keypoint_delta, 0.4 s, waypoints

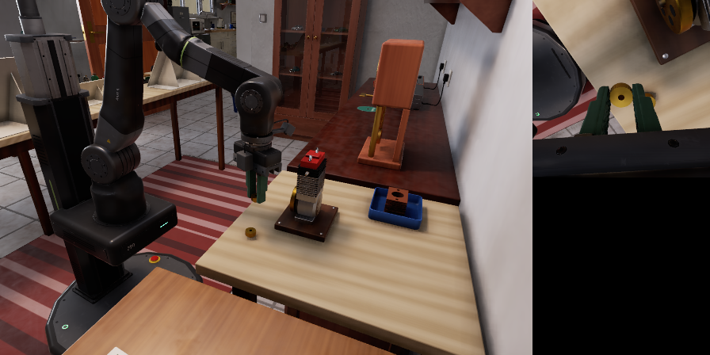R -14 374 659, 0 100 0, 67 0 -74, 23. Base. Camera 448, 1 45 89, 100 -2 0

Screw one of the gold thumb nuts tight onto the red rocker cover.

R529406496493500477506500524
